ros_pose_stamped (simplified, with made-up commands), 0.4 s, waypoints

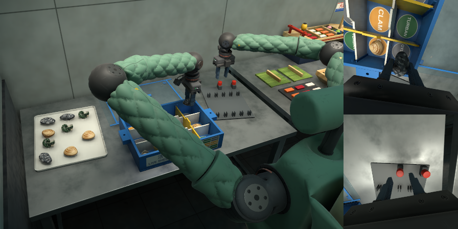R 882 -185 91, 0 0 -100, 0 -100 0, 44. L 700 109 112, -1 0 -100, 100 -1 -1, 38. Base. Camera -316 689 929, 71 -34 -61, -41 -91 4
right_pose: {position: {x: 0.8819, y: -0.1853, z: 0.0912}, orientation: {x: 1.000, y: 0.001, z: 0.001, w: 0.000}}
right_gripper: {position: 0.0438}
left_pose: {position: {x: 0.6999, y: 0.1094, z: 0.1123}, orientation: {x: -0.710, y: -0.704, z: 0.001, w: 0.003}}
left_gripper: {position: 0.0377}
base: {forward: 0.0000, left: 0.0000, turn_left: 0.000}

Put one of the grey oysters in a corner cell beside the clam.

right_pose: {position: {x: 0.8820, y: -0.1857, z: 0.0910}, orientation: {x: 1.000, y: -0.003, z: 0.002, w: 0.000}}
right_gripper: {position: 0.0431}
left_pose: {position: {x: 0.6993, y: 0.1108, z: 0.0861}, orientation: {x: -0.712, y: -0.702, z: 0.000, w: 0.002}}
left_gripper: {position: 0.0348}
base: {forward: -0.0001, left: -0.0003, turn_left: 0.000}
